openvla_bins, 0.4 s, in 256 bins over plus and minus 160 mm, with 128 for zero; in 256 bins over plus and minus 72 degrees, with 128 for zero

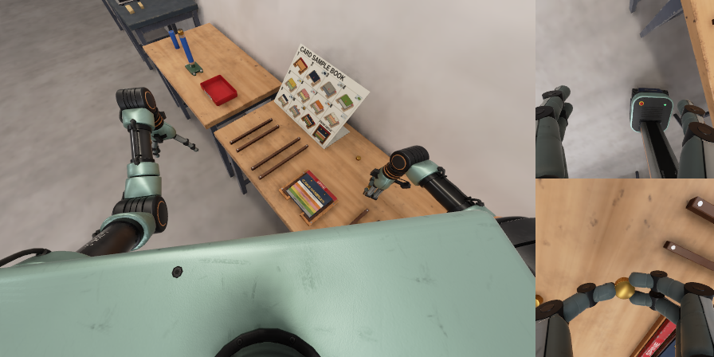R 421 44 744, 0 43 90, -44 81 -39, 13, tips 0 -18 129, 12 13 130, -12 12 130. L -364 -111 708, 0 44 90, 99 -11 5, 126, tips 0 75 145, 12 -74 147, -12 -74 147. Base. Camera 1609, 0 -44 -90

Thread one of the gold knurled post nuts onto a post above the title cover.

53 129 119 128 124 119 0 128 128 128 128 128 128 128 128 128 128 128 128 128 128 128 255 128 128 128 128 128 128 128 128 128 128 128 128
